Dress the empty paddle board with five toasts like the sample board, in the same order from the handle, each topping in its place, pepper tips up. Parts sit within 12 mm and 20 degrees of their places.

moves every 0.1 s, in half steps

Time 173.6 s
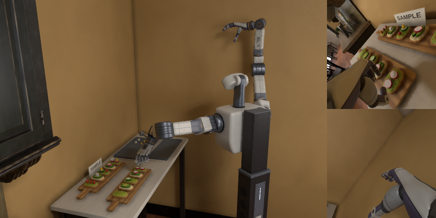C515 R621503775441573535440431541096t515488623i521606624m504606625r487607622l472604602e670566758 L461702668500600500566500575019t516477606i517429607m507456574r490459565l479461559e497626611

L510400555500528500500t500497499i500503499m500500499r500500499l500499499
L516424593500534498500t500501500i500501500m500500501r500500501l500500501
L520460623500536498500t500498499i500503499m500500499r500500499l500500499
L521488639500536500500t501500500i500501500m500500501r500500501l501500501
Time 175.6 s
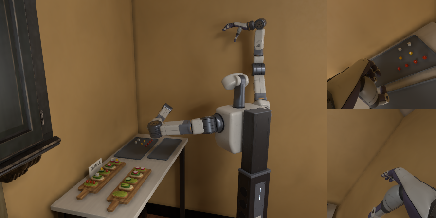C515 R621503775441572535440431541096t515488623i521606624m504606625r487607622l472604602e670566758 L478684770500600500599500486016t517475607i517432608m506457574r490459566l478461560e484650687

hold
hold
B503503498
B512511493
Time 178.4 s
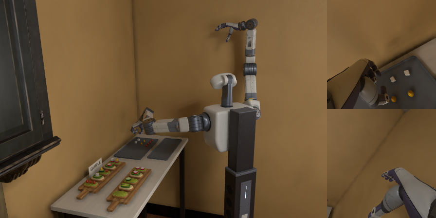C515 R609503781443573539442431544096t515488623i521606624m504606625r487607622l472604602e657566762 L442701803501600500598499481016t517475607i517432608m506457574r490459566l478461560e475654715

L472566522
L484540514
hold
L500502500
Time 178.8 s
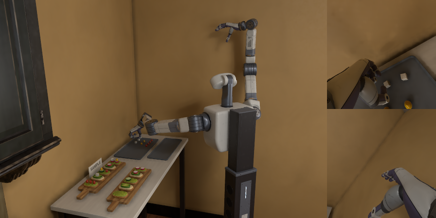C515 R609503781443573539442431544096t515488623i521606624m504606625r487607622l472604602e657566761 L438710806500600500598500481016t517475607i517432608m506457574r490459566l478461560e478657719

hold
hold
L500516498500502500500
L501532496
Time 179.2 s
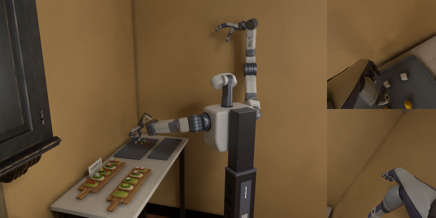C515 R609503781443572539442431544096t515488623i521606624m504606625r487607622l472604602e657566761 L438711806500600500598500480016t517475607i517432608m506457574r490459566l478461560e478657719

L501540494500502500500
L501536496500502500500
L500528498
L502522500t500495500i500505500
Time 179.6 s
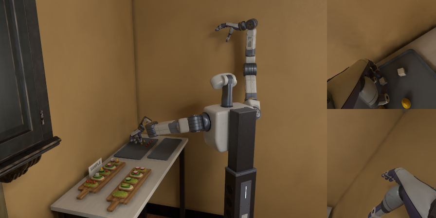C515 R609503781443573539442431544096t515488623i521606624m504606625r487607622l472604602e657566761 L438719805500600500598500479016t517475607i517432608m506457574r490459566l478461560e478660718

hold
L500504500i500505500
Lt500498500i500505500
Lt500498500i501505500
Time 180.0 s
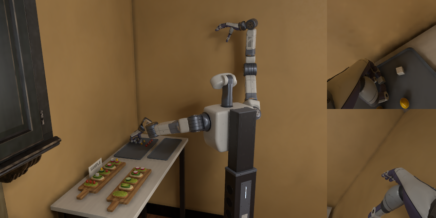C515 R609503781443572539442431544096t515488623i521606624m504606625r487607622l472604602e657566761 L438720805500600500598500479008t517470607i518437608m506457574r490459566l478461560e479661718

Lt500498500i501505500
Lt500497500i500504500
Lt500499499i500501499
Lt501497498i501503498m500500497r500500497l501500497
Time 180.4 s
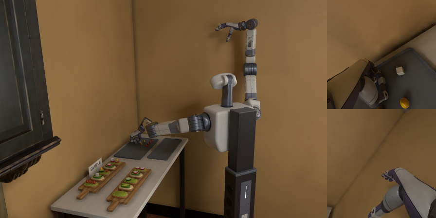C515 R609503781443572539442431544096t515488623i521606624m504606625r487607622l472604602e657566762 L438720805500600500598500479005t517469607i518441608m506457574r490459566l478461560e479661718

hold
Lt501496498i501505498m500500497r500500497
Lm500500497r500500497l500500498
L500498500m500500497l500500498
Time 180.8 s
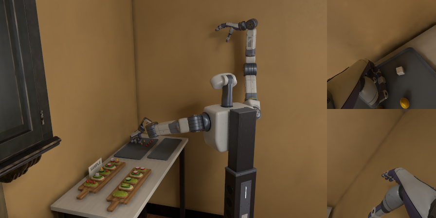C515 R609503781443572539442431544096t515488623i521606624m504606625r487607622l472604602e657566761 L438720805500600500598500479004t518468606i519441608m506456570r491460562l479461556e479661718

L500492500m500500497r499500497l500500498
L500484500m500500497r499500497l500499498
L500470502
L500454500m500499498r500499498l500499498
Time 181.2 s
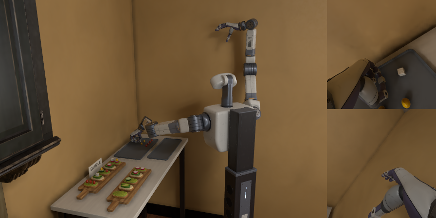C515 R609503781443573539442431544096t515488623i521606624m504606625r487607622l472604602e657566761 L438717805500600500598500479004t518468606i519441608m506456566r490460559l478460554e478660718

L499430496500494500500
L501412484500488498500e481458490
L500408451500480498500
L499422410500474500500
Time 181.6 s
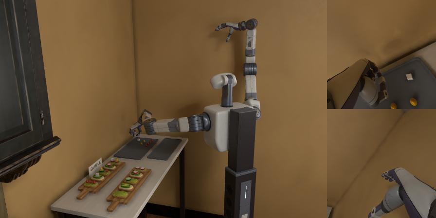C515 R609503781443572539442431544096t515488623i521606624m504606625r487607622l472604602e657566762 L438701801500600500599500486004t518467606i519441608m506455565r490459558l478459552e474653714

L499454378500470500500
L499480361498470498500
L500498357498470498500e462496387
L500502357498470498500e469492384
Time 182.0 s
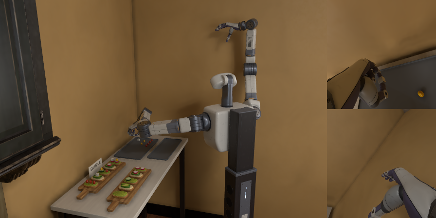C515 R609503781443572539442431544096t515488623i521606624m504606625r487607622l472604602e657566762 L438695779500600500600500504004t518467606i519441608m506455565r490459558l478459552e465652694

L503504358498470498500e477490384
L502502354498468498500e484482387
L500500355500468498500
L500502355500470498500
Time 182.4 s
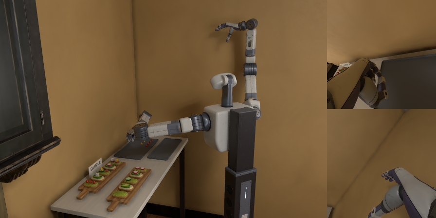C515 R609503781443572539442431544096t515488623i521606624m504606625r487607622l472604602e657566762 L438695747500600500596500528004t518467606i519441608m506455565r490459558l478459552e461648670

L500502357498470498500
L500502357498470498500
L501500359498470500500
L500500357500470500500
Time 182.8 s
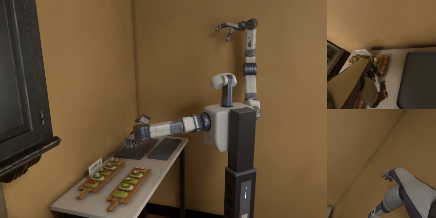C515 R609503781443572539442431544096t515488623i521606624m504606625r487607622l472604602e657566762 L438695719500600500588500547004t518467606i519441608m506455565r490459558l478459552e464640647

L501500359500470500500
L500500357500470498500
L501500359498470498500e556438408
L501498359498470498500t499498499m500500499r500499499e563446413
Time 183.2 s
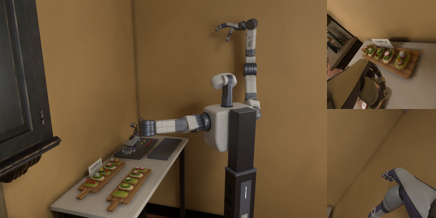C515 R609503781443572539442431544096t515488623i521606624m504606625r487607622l472604602e657566762 L438695690500600500577500564004t518467606i519441608m506455565r490459558l478459552e474627627

L501500361500470500500e569450420
L501500359500470500500
L501500359500470500500
L501498361500470500500
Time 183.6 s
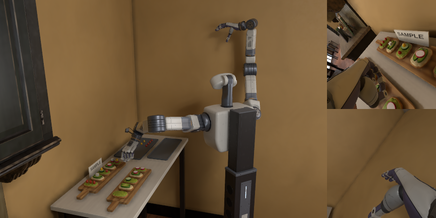C515 R609503781443572539442431544096t515488623i521606624m504606625r487607622l472604602e657566761 L438695662500600500562500579004t518467607i519441608m506455564r490458557l478459552e488616612

L501500359498470500500e573466450
L501504361498470500500e567476457
R500500500 L499514361500470498500e558484465
L500524367500472498500e546490474
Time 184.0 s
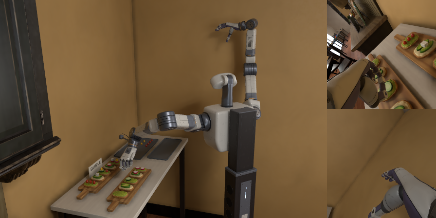C515 R609503781443572539442431544096t515488623i521606624m504606625r487607622l472604602e657566762 L438696633500600500544500590004t518467607i519441608m506455564r490458557l478459552e502611603

L501530389500476500500
L501530416498480500500
L500520451498488500500
L500508482
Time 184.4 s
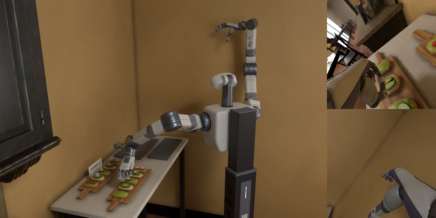C515 R609503781443572539442431544096t515488623i521606624m504606625r487607622l472604602e657566762 L438702616501600500531500595004t518467607i519441608m506455564r490458557l478459552e506611601

hold
hold
hold
L504512501500498500500
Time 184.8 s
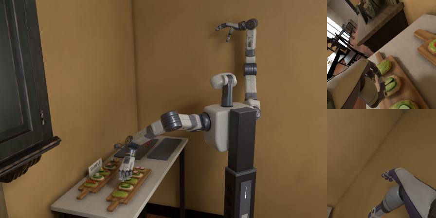C515 R609503781443572539442431544096t515488623i521606624m504606625r487607622l472604602e657566762 L439702615500600500531500595004t518467607i519441608m506455564r490458557l478459552e506611601

L506524501500494500500
L506532501
L504530499500496502500
L502524502
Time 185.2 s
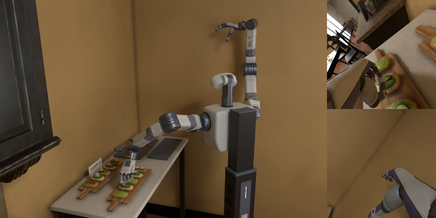C515 R609503781443573539442431544096t515488623i521606624m504606625r487607622l472604602e657566762 L440707615500600500528500596004t518467607i519441608m506455564r490458557l478459552e504612601

L502516500i500504498
L500508500t500499500i500502499
Lt500501500i500499500
Lt500504500i500497500
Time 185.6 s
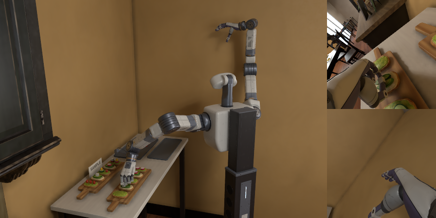C515 R609503781443572539442431544096t515488623i521606624m504606625r487607622l472604602e657566762 L440709615499600500528500596005t518468607i518440608m506455564r490458557l478459552e503613601

Lt500505500i500495500
Lt500506501i500493500m500501504r500502503l501501502
Lt500502500i499495500m500501507r500502506l501502503
Li499498499m500501507l500501505
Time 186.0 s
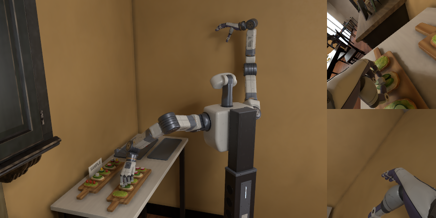C515 R609503781443572539442431544096t515488623i521606624m504606625r487607622l472604602e657566762 L440709615499600500528500596014t518474607i518433608m506457568r490460560l479460554e503613601

Lm500500505
L500494500m500500503r500500502l500500503
L500484500r500500502
L500470500m500500501r500500502
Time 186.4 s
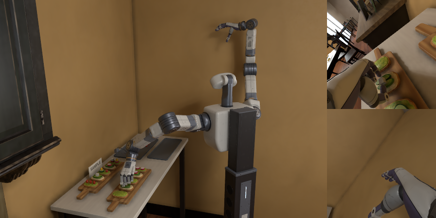C515 R609503781443573539442431544096t515488623i521606624m504606625r487607622l472604602e657566762 L440708615499600500528500596013t518473607i517433607m506457573r490460564l478461558e504613601

L501456504t500501499i500498500r500500502l501500501
L501444526500506498500
L501442555500514498500i500499500l500500501e508486500
L501456592500524500500e490496508
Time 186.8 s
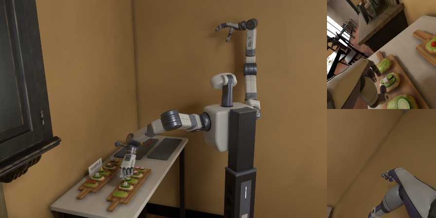C515 R609503781443572539442431544096t515488623i521606624m504606625r487607622l472604602e657566762 L440698620500600500532500595015t518474606i517431607m506457574r490460566l479461559e506609601

L501478618500532500500e467508517
L500494637500536500500
L501500641500536500500
L501502641500534500500
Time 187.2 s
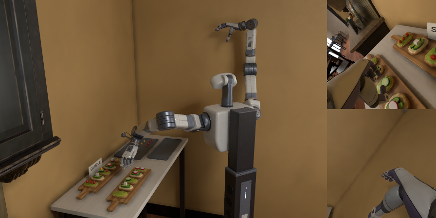C515 R609503781443572539442431544096t515488623i521606624m504606625r487607622l472604602e657566762 L440695642500600500550500587015t518474606i517432607m506457574r490460566l478461560e497611606

L501502639500534500500
L503502638502536500500
L502500636502536500500e432550555
L502500636500536500500
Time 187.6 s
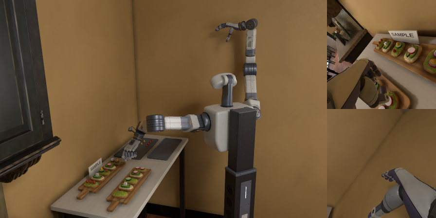C515 R609503781443573539442431544096t515488623i521606624m504606625r487607622l472604602e657566762 L441695670500600500569500572015t518474606i517432607m506457574r490460566l478461560e483619617

L501500639500534500500
L501502639500534500500
L500502637502534500500
L502500636502536500500
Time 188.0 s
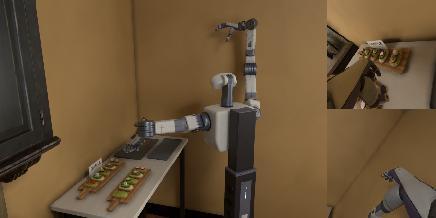C515 R609503781443573539442431544096t515488623i521606624m504606625r487607622l472604602e657566762 L441695701500600500586500551015t518474606i517432607m506457574r490460566l478461560e470631633

L502500636500536500500
L503500638500536500500
L502500636500534502500
L502500636502534502500
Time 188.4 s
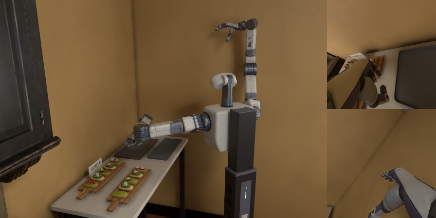C515 R609503781443573539442431544096t515488623i521606624m504606625r487607622l472604602e657566762 L442695729500600499596500528015t518474606i517432607m506457574r490460566l478461560e463643653

L503500638502536500500e489538603
L503500638502536500500e496530605
L502500636500534502500e502524604
L502502636500534502500
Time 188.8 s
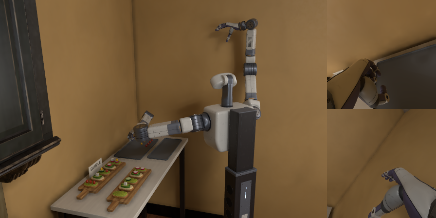C515 R609503781443572539442431544096t515488623i521606624m504606625r487607622l472604602e657566762 L442695757500600500600500504015t518474606i517432607m506457574r490460566l478461560e462650674

L501502639500536502500
L500506637502536500500
L500512635502536500500
L502524633502536502500
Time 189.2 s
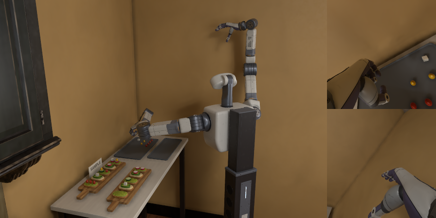C515 R609503781443572539442431544096t515488623i521606624m504606625r487607622l472604602e657566761 L443696784501600499598499479015t518474606i517432607m506457574r490460566l478461560e466654696

L501536631502534502500e541508598
L502550624502534502500e547508596
L500554616502532502500e555508595
L500552598502528502500
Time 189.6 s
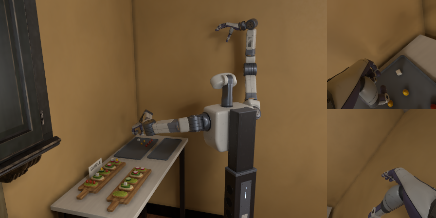C515 R609503781443573539442431544096t515488623i521606624m504606625r487607622l472604602e657566762 L443705810500600499590499457015t518474606i517432607m506457574r490460566l478461560e476656716

L498540578502522502500
L497522544502514502500
L497508515
hold
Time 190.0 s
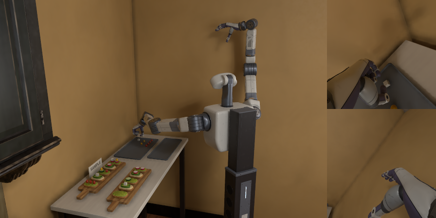C515 R609503782443573539442431544096t515488623i521606624m504606625r487607622l472604602e657566762 L444710820500600499585500447015t518474606i517432607m506457574r490460566l478461560e483656726

hold
L498502498
L498510500500498500500
L496526499500496498500
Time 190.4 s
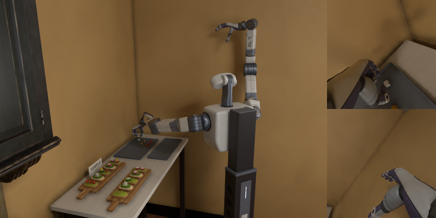C515 R609503781443572539442431544096t515488623i521606624m504606625r487607622l472604602e657566762 L443711820500600500585500447015t518474606i517432607m506457574r490460566l478461560e483657726

L495536497
L495540497
L497534497500498500500
L500528498
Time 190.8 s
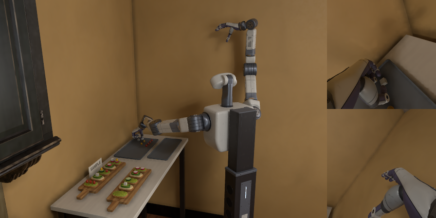C515 R609503781443573539442431544096t515488623i521606624m504606625r487607622l472604602e657566762 L442718819501600500586499449015t518474606i517432607m506457574r490460566l478461560e485660727

L500518500t500496500i501505500
hold
Li500505500
Lt500498501i500504501
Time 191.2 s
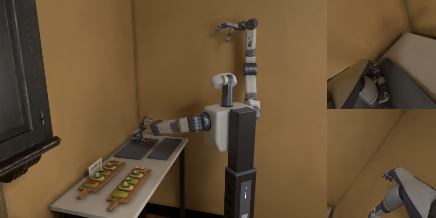C515 R609503781443572539442431544096t515488623i521606624m504606625r487607622l472604602e657566762 L442720820500600500586499449009t518471606i518436607m506457574r490460566l478461560e486661727

Lt500498501i500504501
Lt500498500i501505500
Lt500497500i501505500
Lt500500499i500501499
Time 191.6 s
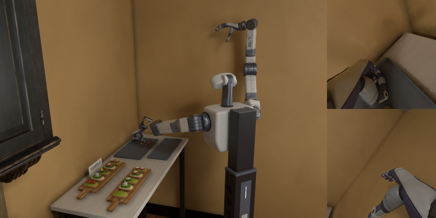C515 R609503781443572539442431544096t515488623i521606624m504606625r487607622l472604602e657566762 L442720820500600500586500449005t518469607i519441608m506457574r490460566l478461560e486661727

Lt500498498i500502498m500500498r500499498l501500498
Lt500497498i500503498m500500497r500500497
Lt500496499m500500497r500500497l501500497
Lm500500497r500500497
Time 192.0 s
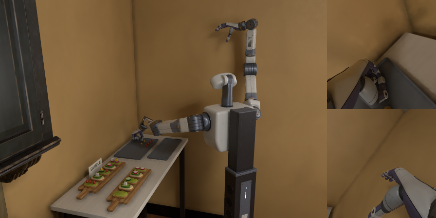C515 R609503781443572539442431544096t515488623i521606624m504606625r487607622l472604602e657566762 L442720820500600500586500449004t518468606i518441608m507457571r490460563l479461558e486661727

L500496500i501504499m500500497r500500497l500500497
L500490500m500500497r500500497
L498476500m500500497r500500497l500500498
L500462500
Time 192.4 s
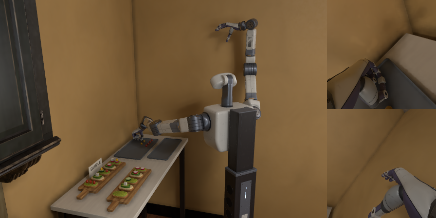C515 R609503781443573539442431544096t515488623i521606624m504606625r487607622l472604602e657566762 L442718819500600500586499449004t518467606i519441608m507457567r490460560l479461555e485660727

L500442498i500504498m500499498r500499498l500499498
L501418494
L502408469500498500500e456466456
L504414432500496500500m500500499r499498499l500499499e436474420
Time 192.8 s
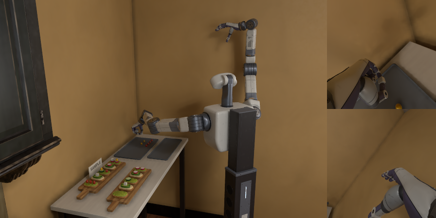C515 R609503781443572539442431544096t515488623i521606624m504606625r487607622l472604602e657566762 L443703818500600500586500450004t518467606i518441608m507456565r491459558l479460553e480655723

L506440392500494500500e425486389
L509468369500494500500e431496369
L511492359500494498500e443496365
L511500357500494498500
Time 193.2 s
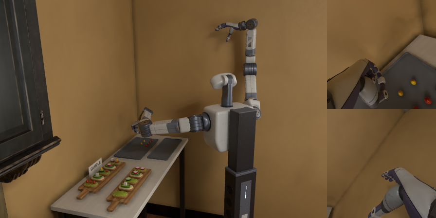C515 R609503781443572539442431544096t515488623i521606624m504606625r487607622l472604602e657566762 L444695794499600501588501453004t518467606i518441608m507456565r490458557l478459552e466653698

L511504357498494498500
L512502354498494498500
L512502354500494498500
L510502353500494498500
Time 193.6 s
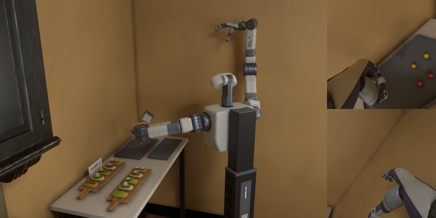C515 R609503781443573539442431544096t515488623i521606624m504606625r487607622l472604602e657566762 L446695769499600501590501457004t518467606i518441608m507456565r490458557l478459552e461649670

L510502355498494498500
L511502357498494498500
L512502356498494498500
L510502355500494498500
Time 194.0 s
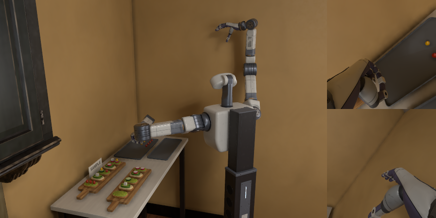C515 R609503781443573539442431544096t515488623i521606624m504606625r487607622l472604602e657566762 L448695736499600500592501461004t518467606i518441608m507456565r490458557l478459552e465638643

L511500357500494498500e564420376
L511500357500494498500e579422379
L511502357500494498500
L511504357
